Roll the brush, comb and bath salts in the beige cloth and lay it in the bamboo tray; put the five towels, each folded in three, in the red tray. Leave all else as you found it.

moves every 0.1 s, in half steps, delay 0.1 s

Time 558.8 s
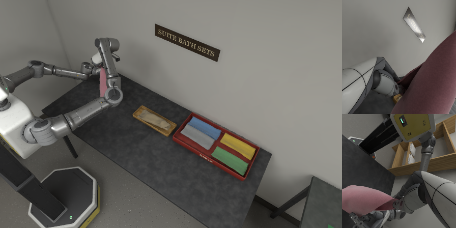C550 R385752560485586550416515448000t517541635i519554635m507549567r489547560e423735472 L397796573559538429420521444000t517458636i518442636m507453573r489456564e266769564

Rt503525490 L497498494t504472489m500500497
Rt503525490 Lt504472489m500500497r500499498
Rt503525490 Lt504472489m500499498
Rt503525490 Lt504472489m500499498r500498499
Rt503525490 Lt504472489m500499499
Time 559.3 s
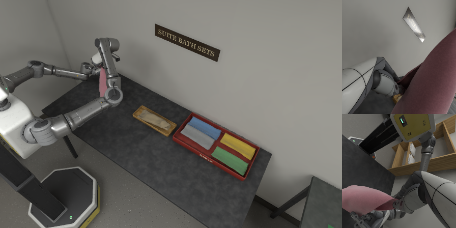C550 R385752560485586550416515448000t517541635i519554635m507549567r489547560e423735472 L396796572559538429420521444000t517458636i518442636m507452568r489454561e266769564

Rt503525490 Lt504472489
Rt503525490 Lt504472489
Rt503525490 Lt504472489
Rt503525490 Lt504472489
Rt503525490 Lt504472489
Rt503525490 Lt504472489
Rt503525490 Lt504472489
R500498494t503525490 L497498497t504472489
R501498493t503525490 L494496500503498500500t504472489
R504498493t503525490 L494494500504496498500t504472489
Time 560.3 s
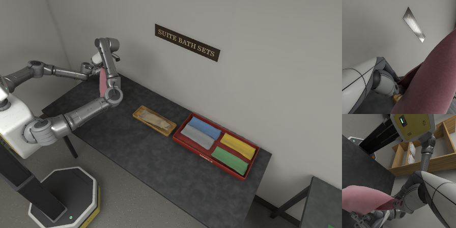C550 R385752560485586550416515448000t517541635i519554635m507549567r489547560e423735472 L396796572559538429420521444000t517458636i518442636m507452568r489453560e266769564

R503498491t503525490 L496494502504494498500t504472489
R503498491t503525490 L493496502506494500500t504472489
R504498490499498499500t503525490 L493496502506494500500t504472489
R505500489t503525490 L492492503507492498500t504472489
R507500487500498497500t503525490 L492492503507490498500t504472489
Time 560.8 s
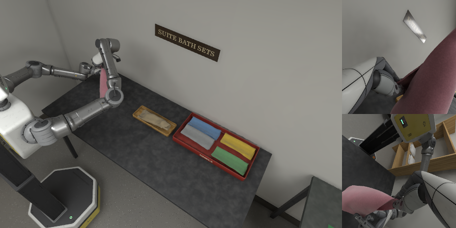C550 R386752558485586549416515448000t517541635i519554635m507549567r489547560e424735471 L395795574563541434422524441000t517458636i518442636m507452568r489453560e262770564

R508500486t503525490 L489490503508488500500t504472489
R510500484499498499500t503525490 L487488505510488498500t504472489
R511502486t503525490e504492496 L485486505513486498500t504472489
R511502486499498499500t503525490e504494493 L485486505513484498500t504472489
R512504484498498496500t503525490 L483484506516482498500t504472489
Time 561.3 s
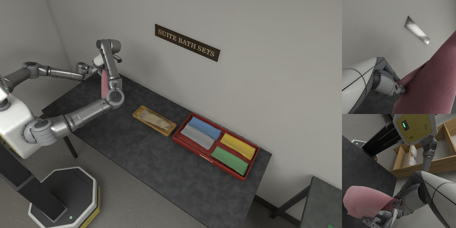C550 R389753556485586548417516446000t517541635i519554635m507549567r489547560e426735469 L392793576570546445429530436000t517458636i518442636m507452568r489453560e256772564

R514506483497498497500t503525490 L483484506516482498500t504472489
R514506483497498497500t503525490 L483480506516482498500t504472489
R515506484t503525490 L482480505516482498500t504472489
R514508486499498499500t503525490 L479478505517482500500t504472489
R515508487497498497500t503525490 L479476505520482502500t504472489
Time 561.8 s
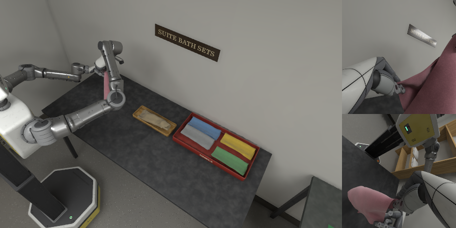C550 R393754552487587547418517445000t517541635i519554635m507549567r489547560e428736466 L388789579578552464441540430000t517458636i518442636m507452568r489453560e249776562

R514510488497498497500t503525490 L479474505521482507500t504472489
R514510488499498499500t503525490 L477472503521482509500t504472489e486462514
R515512490499498499500t503525490 L477470503521484509500t504472489e488454516
R515514490497498497500t503525490 L477468503521484509500t504472489
R514516491t503525490 L477468503521484509500t504472489
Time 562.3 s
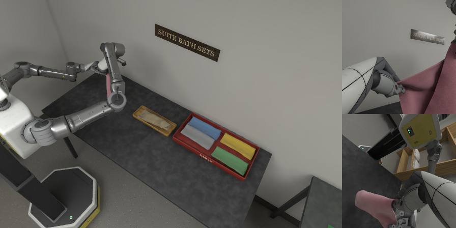C550 R397757550487589545420517443000t517541635i519554635m507549567r489547560e429737464 L383783582578561487450550429000t517458636i518442636m507452568r489453560e243770564

R512516490499498499500t503525490 L480466500521484509500t504472489
R511516491499498499500t503525490 L484468499521484509500t504472489
R511518494497498497500t503525490 L490468496521482509500t504472489
R510518496t503525490 L496468496520482511500t504472489
R510518496t503525490 L501466496513484512500t504472489
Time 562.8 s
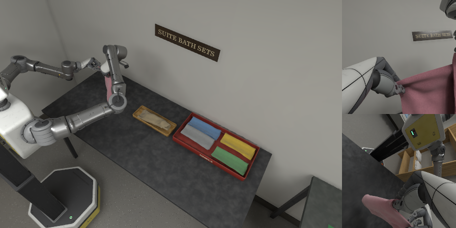C550 R401763548488590542421517441000t517541635i519554635m507549567r489547560e430739463 L378775584572568514457560433000t517458636i518442636m507452568r489453560e243758567

R510520496500498500500t503525490 L504466493509484514500t504472489e533450512
R510522498499498501500t503525490 L505466491507484515500t504472489e538444512
R510522501499498501500t503525490e493506510 L508464491507484515500t504472489
R510524501t503525490e496500507 L510464490506484514500t504472489
R510522501500498500500t503525490e497492506 L511464488506484514500t504472489
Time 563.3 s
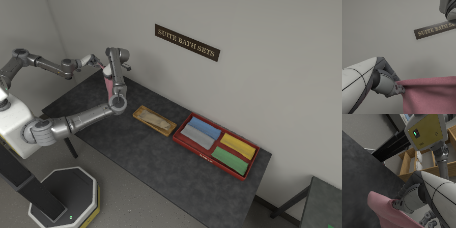C550 R403768548486590541422516440000t517541635i519554635m507549567r489547560e429742463 L378768583562574528459560432000t517458636i518442636m507452568r489453560e249748569

R510524501499498501500t503525490e496496504 L511466486507484515500t504472489
R509522503t503525490e493500510 L511468486507484515500t504472489
R507522504499498501500t503525490 L512468487506484514500t504472489
R506522503t503525490 L512474490505486513500t504472489
R503522503t503525490 L512478490502488513500t504472489
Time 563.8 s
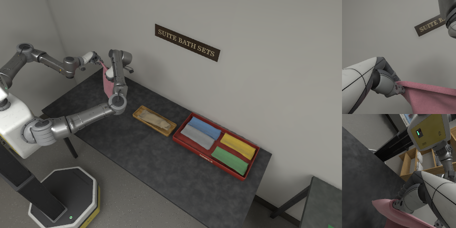C550 R406775550485590540422514438000t517541635i519554635m507549567r489547560e429741464 L381759581547579540461559429000t517458636i518442636m507452568r489453560e262738570

R501518501503500500500t503525490 L512480490500492511500t504472489
R501516501t503525490 L512480487499494510500t504472489
R501514501501500501500t503525490 L511482486499496510500t504472489
R501514501501500501500t503525490 L511484486499496507500t504472489
R500512500t503525490 L511486488499496507500t504472489
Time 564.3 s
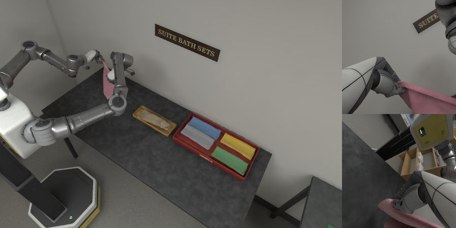C550 R407780551483590541423514438000t517541635i519554635m507549567r489547560e428745465 L385755579536583543460555426000t517458636i518443636m507452568r489453560e273731568

R500512500t503525490 L511488488499496507500t504472489
R500510500501500501500t503525490 L508488488499498507500t504472489
R499508499t503525490 L507490490499498504500t504472489
R499506499t503525490 L505492491500498503500t504472489
R499506499t503525490 L504492493500498503500t504472489
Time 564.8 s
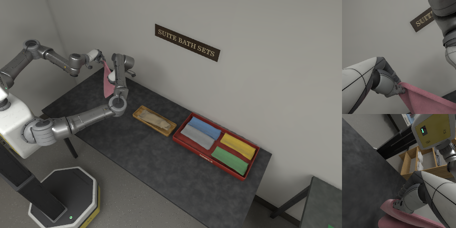C550 R407783552483589542422514438000t517541635i519554635m507549567r489547560e428746464 L387753576530585542459552425000t517458636i518443636m507452568r489453560e278729567

R499504499t503525490 L504492493500498503500t504472489
R499504499t503525490 L504494493t504472489
Rt503525490 L503494494499500501500t504472489
R499502499t503525490 L501494496499498501500t504472489
R499502499t503525490 Lt504472489
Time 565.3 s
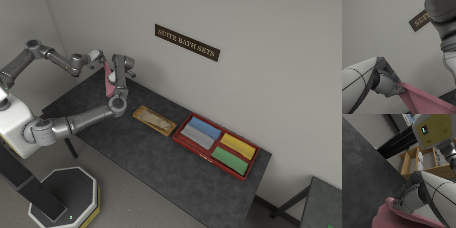C550 R408785552482589542422514438000t517541635i519554635m507549567r489547560e428747465 L389753575528586542459551424000t517458636i518443636m507452568r489453560e281728566

Rt503525490 L498496496t504472489
R498500496500500500500t503525490 Lt504472489
Rt503525490 Lt504472489
Rt503525490 Lt504472489
R499498499t503525490 Lt504472489
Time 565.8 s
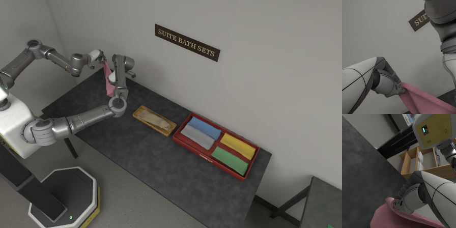C550 R408785552482589542423514438000t517541635i519554635m507549567r489547560e428747465 L389752575527586542459550424000t517458636i518443636m507452568r489453560e282728566

Rt503525490 Lt504472489
Rt503525490 Lt504472489
Rt503525490 Lt504472489
Rt503525490 Lt504472489
Rt503525490 Lt504472489
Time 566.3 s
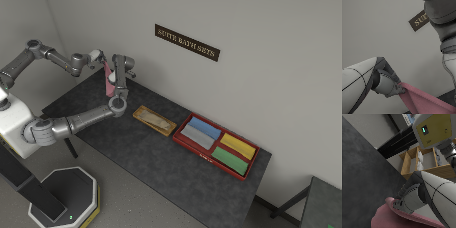C550 R408785552482589542423514438000t517541635i519554635m507549567r489547560e428747465 L389752575527586542459550424000t517458636i518443636m507452568r489453560e282728566

Rt503525490 Lt504472489
Rt503525490 Lt504472489
Rt503525490 Lt504472489
Rt503525490 Lt504472489
Rt503525490 Lt504472489
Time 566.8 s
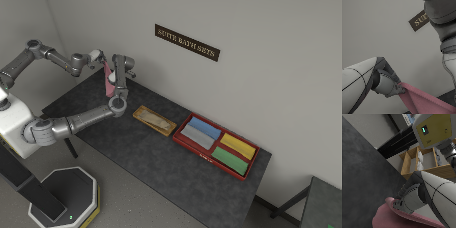C550 R408785552482589542423514438000t517541635i519554635m507549567r489547560e428747465 L389752575527586542459550424000t517458636i518443636m507452568r489453560e282728566

Rt503525490 Lt504472489
Rt503525490 Lt504472489
Rt503524491i503478490 Lt504472489
Rt501512495i501490496m500499504r500499503 Lt504472489
Rt498493498i498512500m500499506r500499505 Lt504472489
